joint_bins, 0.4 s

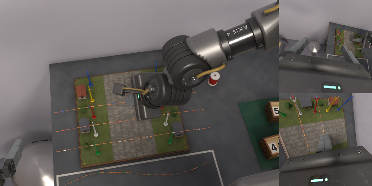R joints 74 -16 -113 77 -46 -33 -96, 466 190 923, 37 34 -86, 93 -5 37, 0. L joints 15 117 -80 143 26 -20 -101, 327 488 1125, 74 -8 -67, -10 -99 1, 110. Torso joints 888. Camera 101 256 1675, 45 -11 -88, -22 -98 1

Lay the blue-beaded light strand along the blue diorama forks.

133 129 133 133 121 129 133 0 128 128 128 128 128 128 128 255 128
